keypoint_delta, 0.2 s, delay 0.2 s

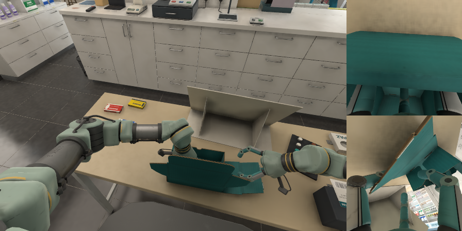R 278 616 323, -60 74 31, -78 -63 -1, 66, tips 0 -41 144, 36 21 143, -35 21 143. L 57 670 336, 16 98 -8, -36 13 92, 0, tips 0 8 128, 6 -5 129, -6 -4 130. Base. Camera 669, 0 71 70, 100 0 0

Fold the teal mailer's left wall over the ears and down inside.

R500457521491508443496506471t500501500i500500500m500500500 L500507499500500496500500496t500498500i498502499m503502498 B500500500
